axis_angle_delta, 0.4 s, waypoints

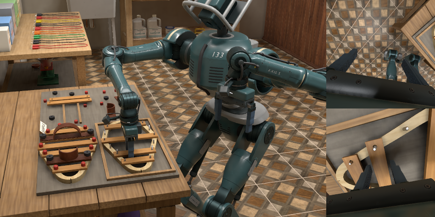R 482 -52 46, 1 0 -100, -50 -86 -1, 45. L 380 342 274, 0 0 -100, 0 -100 0, 110. Base. Camera 1371 1055 855, -63 -66 -41, -72 69 0

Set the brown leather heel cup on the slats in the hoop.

right position: -0.2 -0.4 1.8; rotation: 0.58 0.26 0.77 1.4; gripper: 5.6
left position: 0.0 0.0 0.0
base: 0.0 0.0 0.0
